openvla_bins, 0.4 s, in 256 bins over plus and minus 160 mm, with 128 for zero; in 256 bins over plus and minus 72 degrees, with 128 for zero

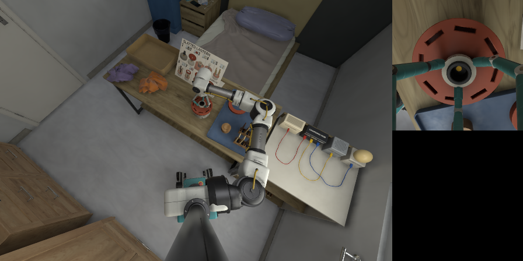R 43 -200 1090, 1 36 93, 97 -25 9, 49, tips 0 -29 198, 28 16 199, -25 16 199. Base. Camera 1834, 0 -36 -93

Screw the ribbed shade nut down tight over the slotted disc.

128 128 128 128 136 149 74 128 103 136 161 149 141 96 146 141 128 128 128
